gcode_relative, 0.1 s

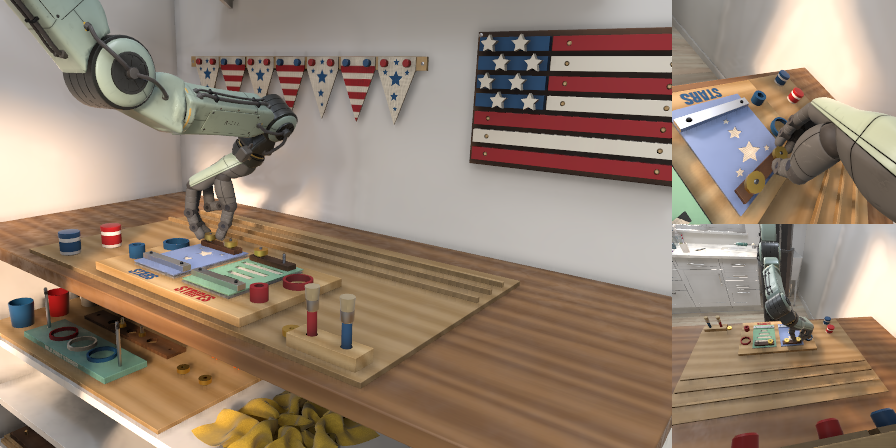R 507 325 67, -2 1 -100, -69 73 3, 18, tips 19 37 148, 31 74 150, 8 74 150, -13 48 75. Base. Camera 192 -825 380, 45 86 -24, 89 -45 2

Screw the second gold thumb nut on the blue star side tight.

G91 G1 X-0.1 Y0.1 Z0.5 A-0.2 B0.3 C-7.6 S3.2
M100 (thumb) 0.1 2.1 -0.1
M100 (index) 0.0 -1.3 -0.3
